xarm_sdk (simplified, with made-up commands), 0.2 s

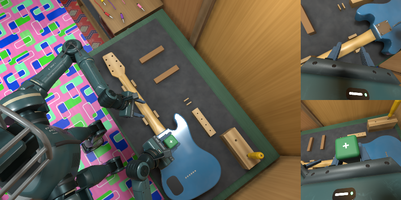R 499 -181 262, 79 14 -60, 17 -99 0, 42. L 461 14 123, 53 -36 -77, -55 -84 1, 56. Base. Camera 400 -182 1128, 11 21 -97, 88 -48 0
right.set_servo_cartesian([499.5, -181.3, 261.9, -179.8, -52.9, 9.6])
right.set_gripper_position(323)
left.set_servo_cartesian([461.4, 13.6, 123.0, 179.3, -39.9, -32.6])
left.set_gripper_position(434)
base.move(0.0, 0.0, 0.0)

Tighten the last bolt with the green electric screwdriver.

right.set_servo_cartesian([513.5, -157.4, 265.7, -179.7, -52.8, 7.2])
right.set_gripper_position(247)
left.set_servo_cartesian([461.7, 14.2, 122.4, 179.3, -40.0, -32.6])
base.move(0.1, 0.1, 0.0)
